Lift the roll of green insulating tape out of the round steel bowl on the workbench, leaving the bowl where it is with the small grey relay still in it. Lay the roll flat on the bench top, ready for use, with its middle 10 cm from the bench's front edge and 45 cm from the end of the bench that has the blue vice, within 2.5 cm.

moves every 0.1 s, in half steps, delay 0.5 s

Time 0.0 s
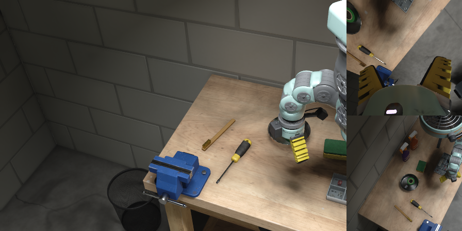C543 R547760487500600500532500405087e585713474

hold
R503502506497512503500e507494505
R505504514491532508500e518492508
R508506523485554514500e524498508
R507508531481572518500e530502505
R510508537478584518500e528506507
R508504541477588516500e524512505
R506502541475586517500e518516505
R506502541473586515500e517512506
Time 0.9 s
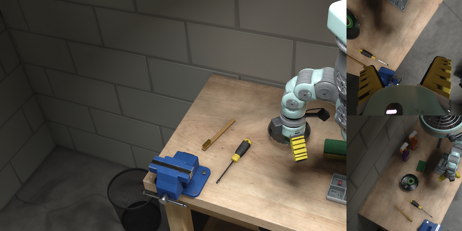C543 R548761489497600497517497402087e587712475

R507500543471586513500e517502512
R505496547470586512500e515500513
R505494550468584513500
R507494551467584511474
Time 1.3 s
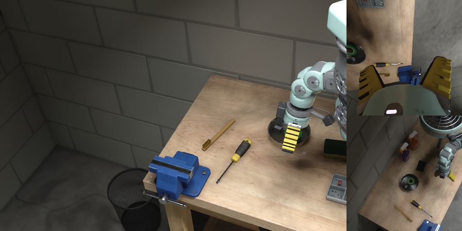C543 R550762497479597488461481410087e592714477

R508492553464582511500
R508490555461582511500
R509490557461582511500
R513492559461582511500
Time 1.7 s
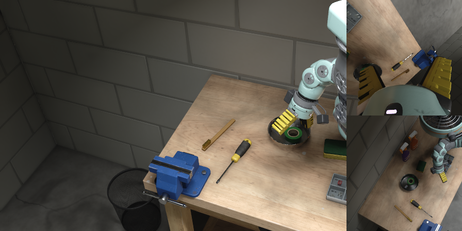C543 R552761507459590487418457462087e595716480

R515490563461582514500
R514486566461582514500
R519488564461582517500
R522488567460580518500
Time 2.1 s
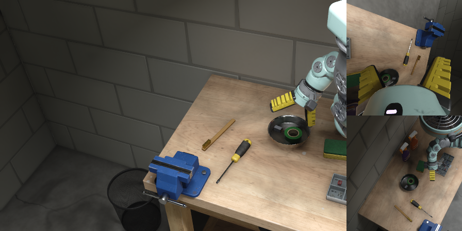C543 R553760517446584491416448518084e596717483

R526488569461580520500
R526488572464582520500
R530490570467582523500
R533486573466580526500
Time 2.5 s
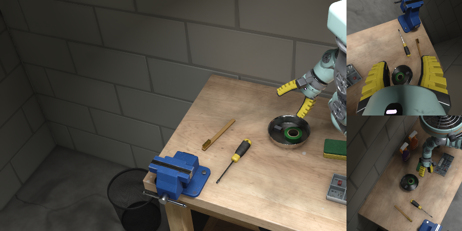C543 R557758531435576505456457579062e596716488

R533490568471574524500
R526492555478562520500
R517494536488540514500
hold
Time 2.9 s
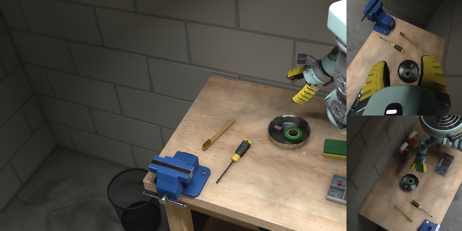C543 R562755546432569525514479597062e596714492

R501498504500504500500
hold
hold
hold
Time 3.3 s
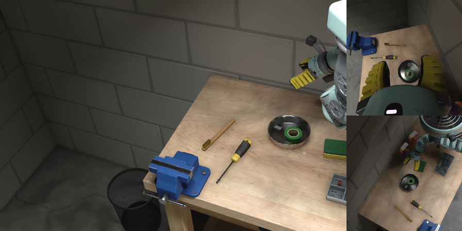C543 R568754557436564542555500583062e594712495

R500502500
R500510500e499508499
R500520500e500520500
R500530500e500532500
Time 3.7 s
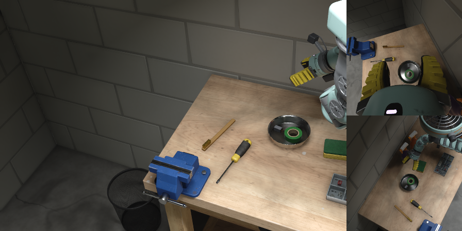C543 R568754557437564543557500582062e593712495

R501540501e500540500
R500550500e499544501
R500548500e496540501
R501544499e497540500
R500544500e500544500
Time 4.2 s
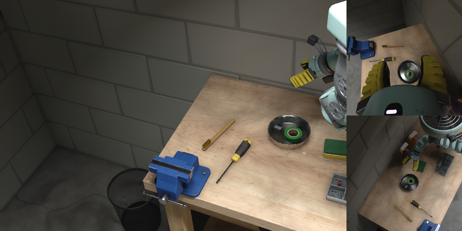C543 R568756557437564543557500582062e593714495

R500544500e500544500
R500544500e500544500
R500544500e500544500
R500542500e501544499
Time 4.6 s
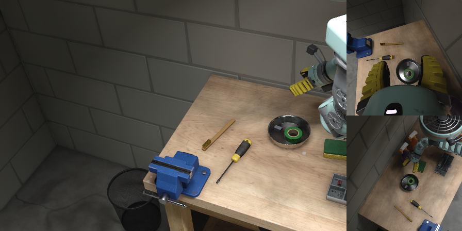C543 R568766557437564543557500582062e593724495

R500542500e500542500
R501544499e500542500
R500540500e500542500
R500542500e501544499
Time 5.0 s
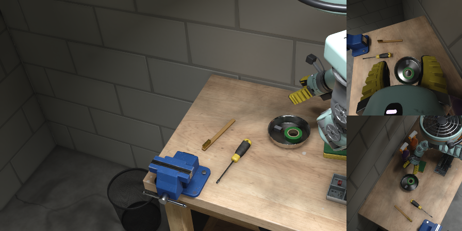C543 R568774557437564543557500582062e593731495

R500544500e500544500
R500544500e500544500
R500544500e500544500
R500542500e500542500
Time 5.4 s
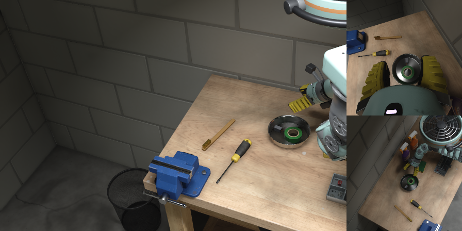C543 R568784557437564543557500582062e593742495

R500540500e500540500
R500538500e500540500
R500544500e500544500
R500544500e500544500
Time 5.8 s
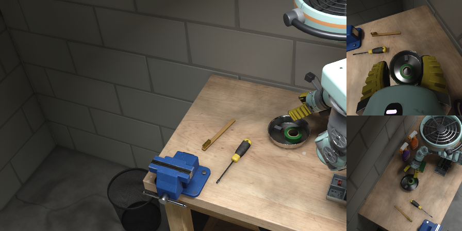C543 R568793557437564543557500582062e593752495

R500542500e500542500
R500536500e501540499
R500528500e503536497
R500516500e504524499
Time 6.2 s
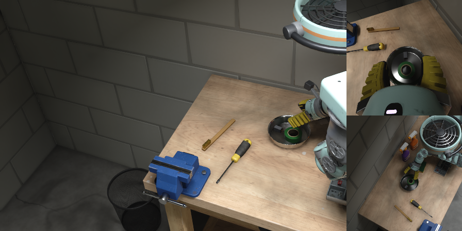C543 R568802557437564543557500582062e593760495

hold
R499502501
hold
hold
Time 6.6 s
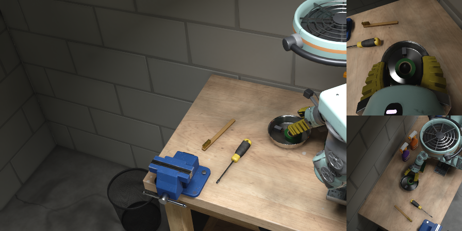C543 R568809557437564543557500582062e593767495

hold
hold
R500500500
hold
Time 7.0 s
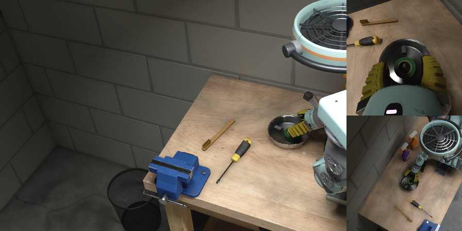C543 R568811557437564543557500582062e593770495

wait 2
R499502501
R490510504
R481520506
R479530506
R484534504
R496532501500502500500
R500526500
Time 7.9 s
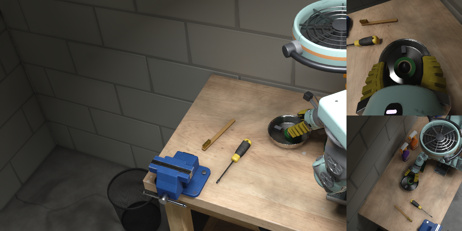C543 R568812557437564543557500582062e593770495

R501522501
R500518500
R500510500
hold
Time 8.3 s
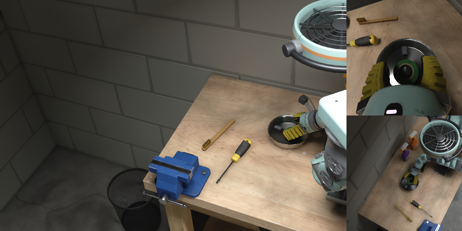C543 R564817558437564543557500582062e589772497

hold
R500500500500500500482
hold
hold
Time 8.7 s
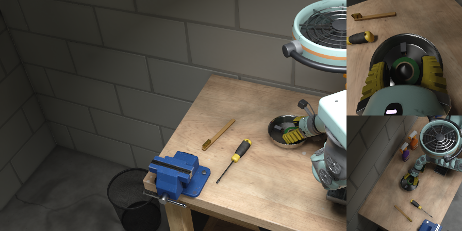C543 R564822558437564544557500582062e588773498

hold
hold
hold
R500500500
R500492500
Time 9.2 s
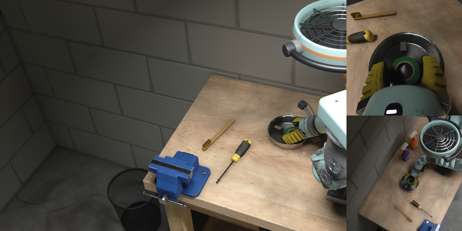C543 R564822558437564544557500582062e588773498

R500478500
R500460500
R499446499
R493446490e526492478
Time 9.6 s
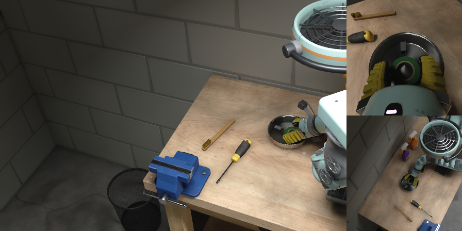C543 R564822558437564544557500582057e588773498

R489460480e529500470
R492480480e523504481
Re510504493
hold
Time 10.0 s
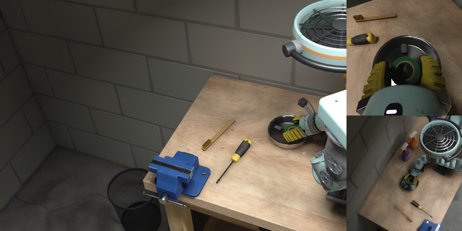C543 R565816558437564544557500582057e590771496

hold
R490502477499492499500
R479508451499482496500
R469514422497474494500
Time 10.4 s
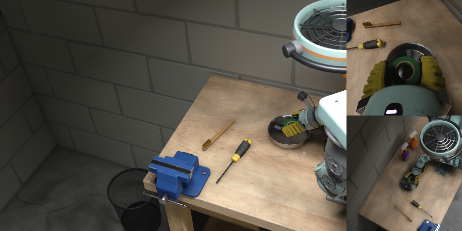C543 R563809555438565544557500582057e594771492

R461514408497468494500
R457518398496464496500e520522454
R457518395496462498500e514524457
R457514395499462501500
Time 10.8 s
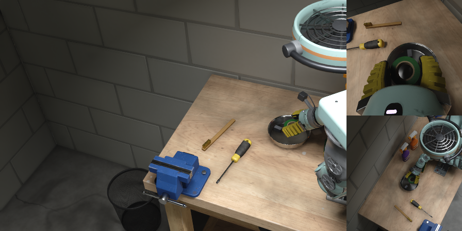C543 R563809554437564543556500583057e595771491

R459516394499462501500
R459518394498462504500
R457518398500462506500
R462524409501466507500
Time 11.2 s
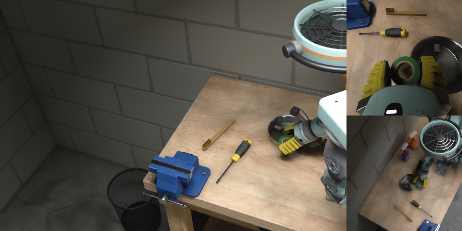C543 R554813534432568526535499594057e600776479

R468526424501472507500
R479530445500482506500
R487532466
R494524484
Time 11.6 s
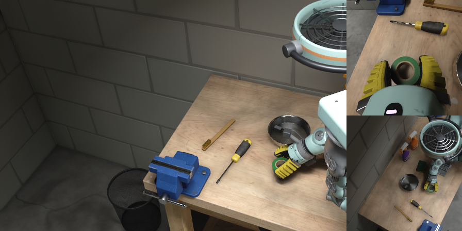C543 R544816512426567506509500600057e601779471

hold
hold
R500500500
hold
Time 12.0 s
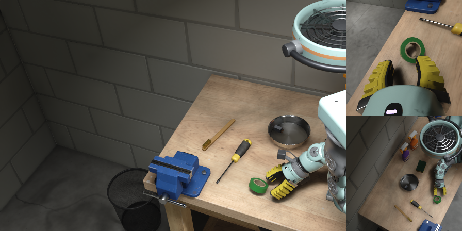C543 R538822498424564494492500600046e599784465

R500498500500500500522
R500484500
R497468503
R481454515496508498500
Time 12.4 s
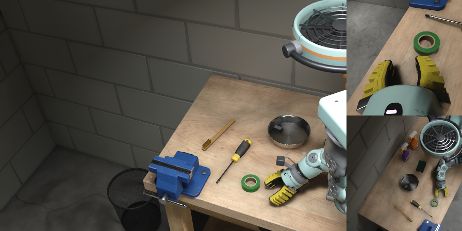C543 R538824496424564493491500600046e598785465

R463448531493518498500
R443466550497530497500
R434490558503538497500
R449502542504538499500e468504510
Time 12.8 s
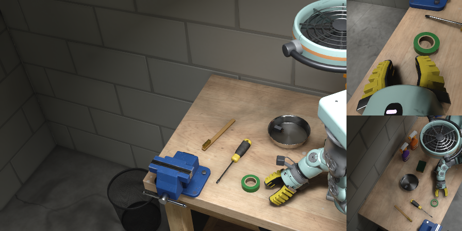C543 R538822496424564494491500600051e599783465

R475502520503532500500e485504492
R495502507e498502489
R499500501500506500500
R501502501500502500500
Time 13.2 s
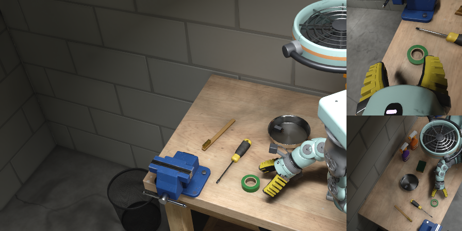C543 R531814503424565501503502600069e597779470

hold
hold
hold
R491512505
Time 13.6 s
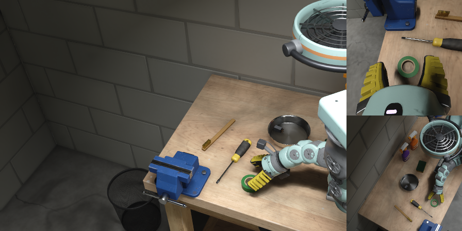C543 R524814509427565518524500597069e592779471

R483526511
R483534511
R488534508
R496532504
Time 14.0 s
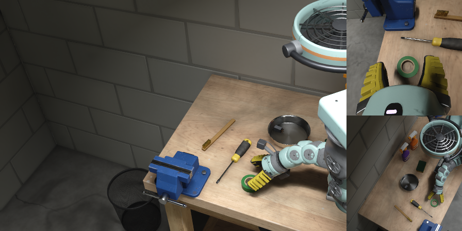C543 R524814509427565519525500597069e593780471

R499526501503500500500
R501522501
R501518499
R499510499
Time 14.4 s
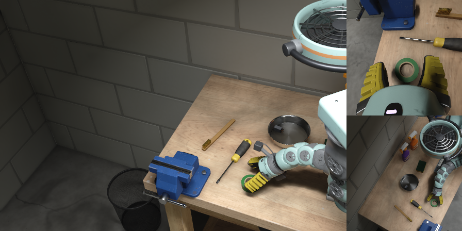C543 R522819510427565518524500597069e589782472

hold
R500500500
R500500500500500500475
hold
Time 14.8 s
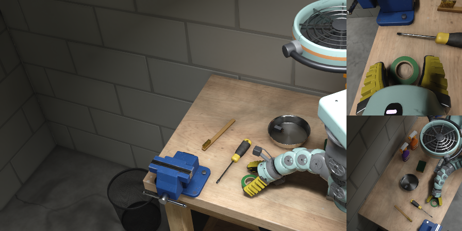C543 R521825511427565519525499597069e587786471

hold
hold
hold
hold
hold
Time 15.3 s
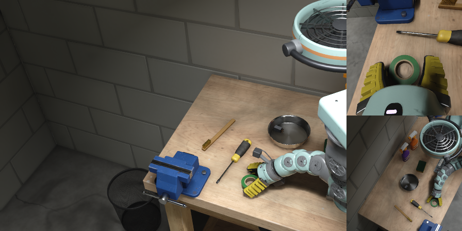C543 R521826511427565519525500597069e587787471

hold
R500498500
R500486500
R501474499
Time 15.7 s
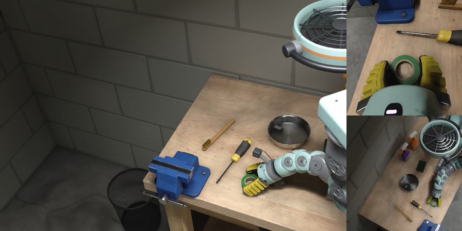C543 R521826511427565519525500597057e587787471

R510462493
R517462487
R513476488
R504492496
